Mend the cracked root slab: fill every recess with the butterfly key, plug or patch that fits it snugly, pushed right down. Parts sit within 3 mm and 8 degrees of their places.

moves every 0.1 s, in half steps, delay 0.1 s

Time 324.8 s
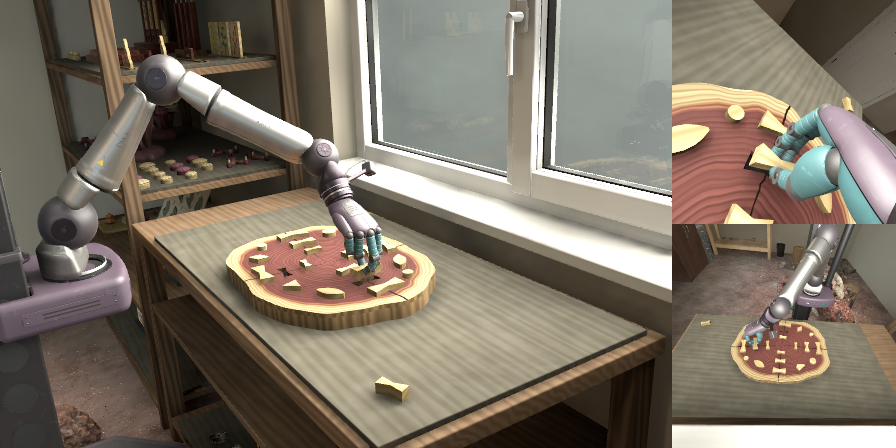C519 R508628565501600499557498418007t515534624i524556625m507557625r490542556l478542551e412533592

hold
R498502499
hold
hold
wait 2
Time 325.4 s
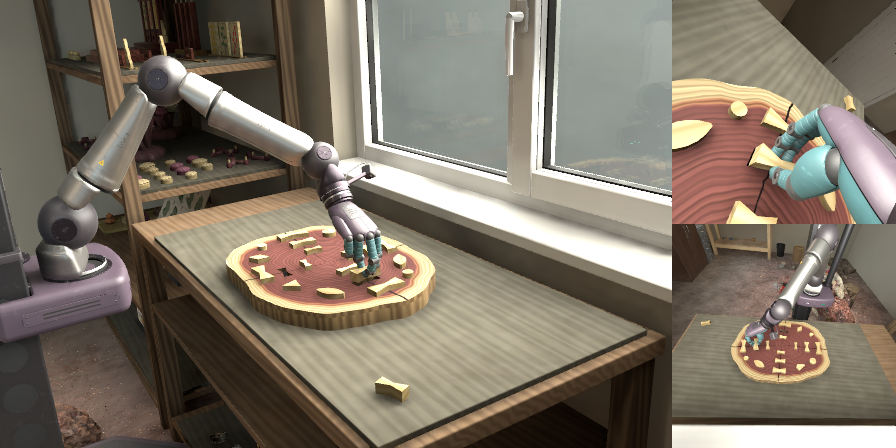C519 R508629565501600499557498418007t515534624i524556625m507557625r490542556l478542551e413533592

R499500497
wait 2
R499500497499500497500
R499502497498500495500
R499504497
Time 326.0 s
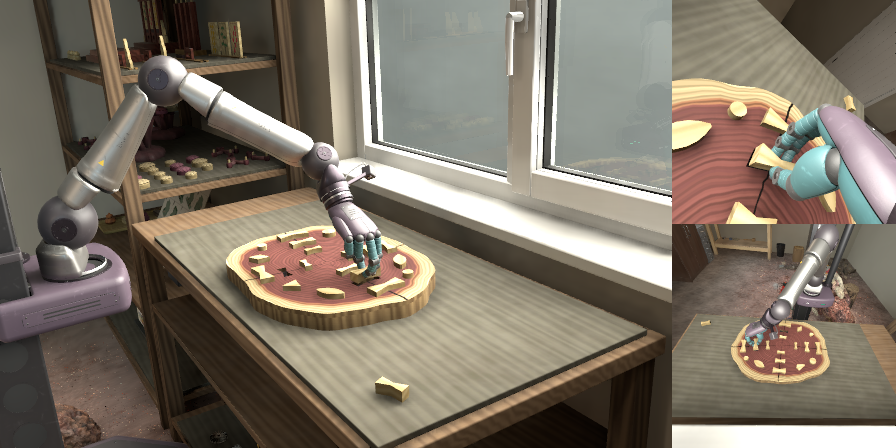C519 R508629565501600498557498418007t515534624i524556625m507557625r490542556l478542551e413533592

R500506500
R500508500
R498512499t504520493r500501500
R498516499
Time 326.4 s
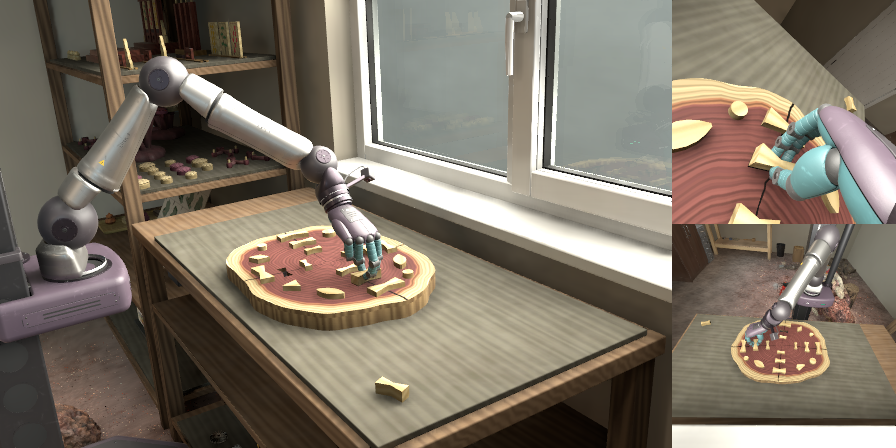C519 R508630565503600498557496418007t515534624i524556626m507557625r490542556l478542551e413533593

R498520499
R498520499
hold
R498512499
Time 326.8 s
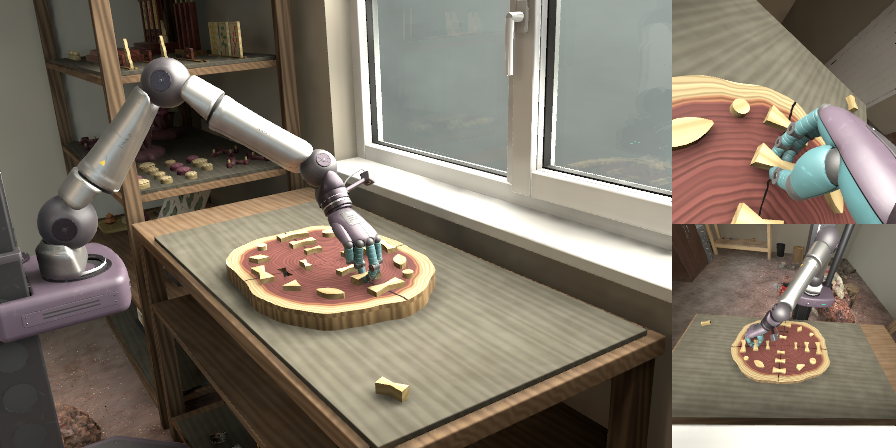C519 R508632564503600498557496418007t515534624i524556625m507557625r490543556l478542551e414534594

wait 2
R498506499t502511497i499495498m499495498
R498502499t500501500i500499500m500499500
R498500499t500498500i500502500m500502500
R498496499t500496500i500504500m500504500
